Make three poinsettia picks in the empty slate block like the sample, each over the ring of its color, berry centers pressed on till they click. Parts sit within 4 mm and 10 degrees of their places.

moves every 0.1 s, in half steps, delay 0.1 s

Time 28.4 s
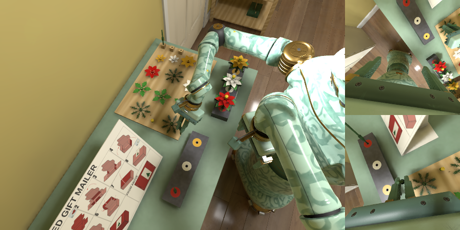C564 R501711335469587461421499561012e540668427 L551660301500600499476501597110e575618235

R537502402498470500500
R531502416500474500500e471498439
R524500440500482500500
R515500464498490500500
R507500484498494500500
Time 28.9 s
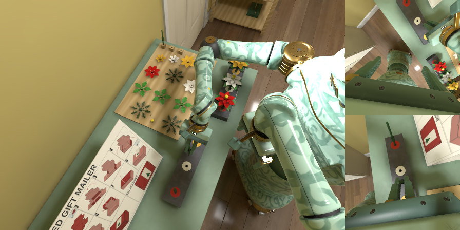C564 R509712313479587455409500541012e532669410 L551660301501600500476501597110e575618235

R503498495
hold
hold
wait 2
R496500489
R491502475
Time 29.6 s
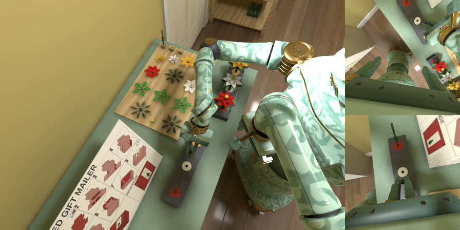C564 R509712312480586454408500540012e531670408 L551660301500600500476501597110e575618235

R488504464
R486506462
R490510473
R496514489
R500514498
